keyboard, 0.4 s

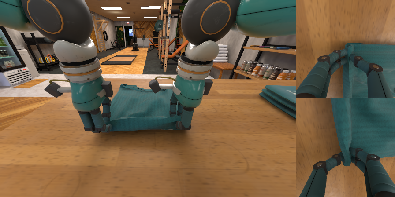R 85 208 226, -1 99 14, 1 -14 99, 4, tips 0 -9 145, 12 13 147, -12 12 147. L -118 207 213, -1 99 14, 1 -14 99, 2, tips 0 17 145, 12 -2 146, -12 -1 146. Base. Head 0 30. Camera 242, 0 50 87, 100 0 0

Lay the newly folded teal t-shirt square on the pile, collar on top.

R> r25 w6 x4 L> r25 w6 x2
